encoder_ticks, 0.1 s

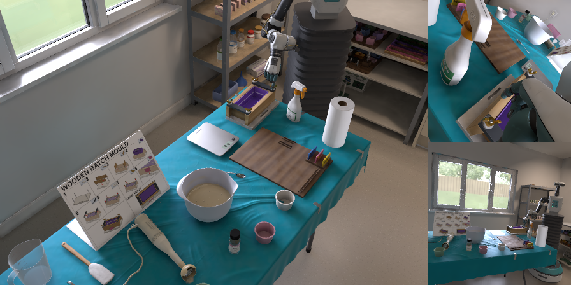R joints -8 22 122 5 -79 28, 393 -333 137, -1 0 -100, 95 -31 -1, 64, tips 15 -7 124, 15 100 125, 6 43 74, -10 40 66, -22 39 59. Torso joints 407. Base. Camera 2297 -713 1434, -74 2 -67, 3 100 0
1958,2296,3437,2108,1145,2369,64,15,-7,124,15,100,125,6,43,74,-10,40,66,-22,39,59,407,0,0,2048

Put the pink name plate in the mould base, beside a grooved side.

1943,2397,3436,2225,1158,2356,56,15,-3,125,15,95,125,6,43,74,-10,40,66,-21,39,59,407,0,0,2048
